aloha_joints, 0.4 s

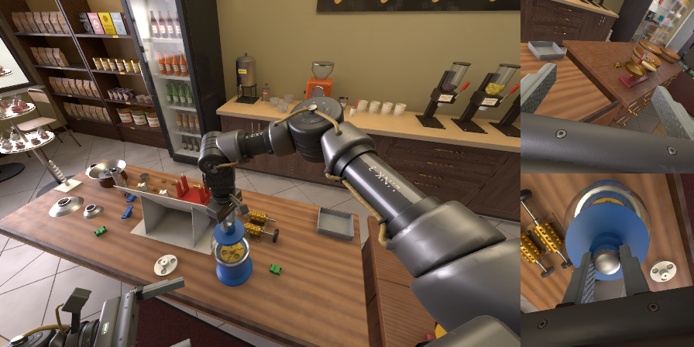R joints 99 3 -115 77 -68 14 125, 572 -65 278, 0 0 -100, -64 77 0, 29. L joints 49 60 -83 143 -6 1 -115, 312 65 394, 7 -99 -11, -98 -9 20, 110. Torso joints 886. Base. Camera 132 -27 816, 75 -25 -61, -32 -95 0
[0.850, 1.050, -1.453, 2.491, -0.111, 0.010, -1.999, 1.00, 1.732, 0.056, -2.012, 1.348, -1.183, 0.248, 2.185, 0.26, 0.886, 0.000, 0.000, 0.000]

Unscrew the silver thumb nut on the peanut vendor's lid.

[0.848, 1.049, -1.454, 2.489, -0.111, 0.010, -2.001, 1.00, 1.818, 0.018, -2.193, 1.397, -0.996, 0.342, 1.381, 0.11, 0.887, 0.000, 0.000, 0.000]
